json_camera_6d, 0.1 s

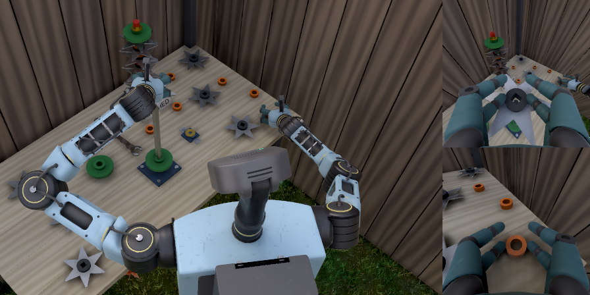R 188 -140 1894, -26 -36 90, 96 -18 20, 36, tips 19 -25 131, 19 27 131, -19 26 131, -19 -26 131. L -191 -186 1409, 5 -37 93, 99 10 -1, 28, tips 19 22 131, 19 -22 131, -19 -24 132, -19 25 132. Base. Camera 1429, 5 -61 -79
{"right": {"position": [0.188, -0.140, 1.894], "rotation": [-0.088, -0.915, -0.393, 0.963, -0.179, 0.203], "gripper": 0.036, "thumb": [0.019, -0.025, 0.131], "index": [0.019, 0.027, 0.131], "middle": [-0.019, 0.026, 0.131], "ring": [-0.019, -0.026, 0.131]}, "left": {"position": [-0.191, -0.186, 1.409], "rotation": [0.091, -0.924, -0.372, 0.995, 0.102, -0.009], "gripper": 0.028, "thumb": [0.019, 0.022, 0.131], "index": [0.019, -0.022, 0.131], "middle": [-0.019, -0.024, 0.132], "ring": [-0.019, 0.025, 0.132]}, "base": [0.000, 0.000, 0.000]}

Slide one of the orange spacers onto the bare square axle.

{"right": {"position": [0.187, -0.140, 1.894], "rotation": [-0.088, -0.915, -0.393, 0.963, -0.179, 0.203], "gripper": 0.017, "thumb": [0.019, -0.014, 0.128], "index": [0.019, 0.010, 0.126], "middle": [-0.019, 0.009, 0.126], "ring": [-0.019, -0.009, 0.126]}, "left": {"position": [-0.192, -0.173, 1.426], "rotation": [0.091, -0.922, -0.375, 0.995, 0.102, -0.009], "gripper": 0.028, "thumb": [0.019, 0.022, 0.131], "index": [0.019, -0.022, 0.131], "middle": [-0.019, 0.015, 0.113], "ring": [-0.019, -0.014, 0.112]}, "base": [0.000, 0.000, 0.000]}
